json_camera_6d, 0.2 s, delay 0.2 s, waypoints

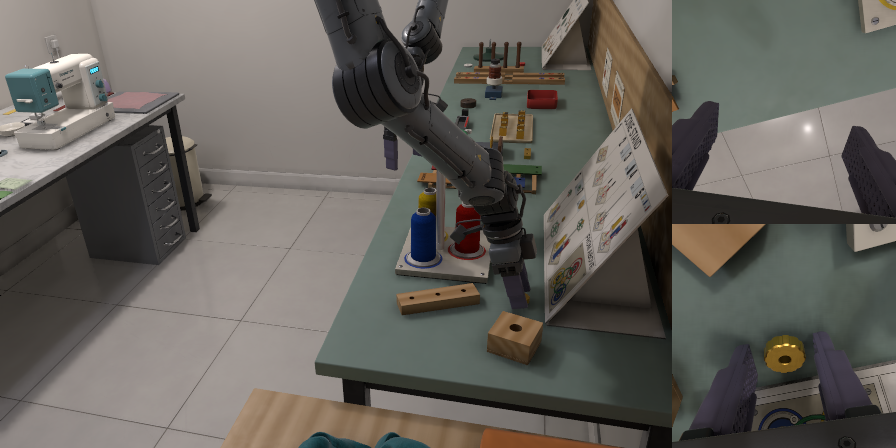R 341 129 1137, 32 88 35, 35 -46 82, 44. L 164 -158 1453, 6 88 46, -67 38 -63, 94. Base. Camera 688, -7 -88 -47
{"right": {"position": [0.341, 0.129, 1.137], "rotation": [-0.879, 0.141, 0.455, 0.349, -0.459, 0.817], "gripper": 0.044}, "left": {"position": [0.164, -0.158, 1.453], "rotation": [0.736, 0.271, -0.620, -0.674, 0.381, -0.633], "gripper": 0.094}, "base": [0.000, 0.000, 0.000]}

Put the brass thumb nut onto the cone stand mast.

{"right": {"position": [0.342, 0.132, 1.139], "rotation": [-0.879, 0.130, 0.459, 0.356, -0.461, 0.813], "gripper": 0.004}, "left": {"position": [0.165, -0.158, 1.452], "rotation": [0.736, 0.267, -0.622, -0.673, 0.386, -0.630], "gripper": 0.094}, "base": [0.000, 0.000, 0.000]}
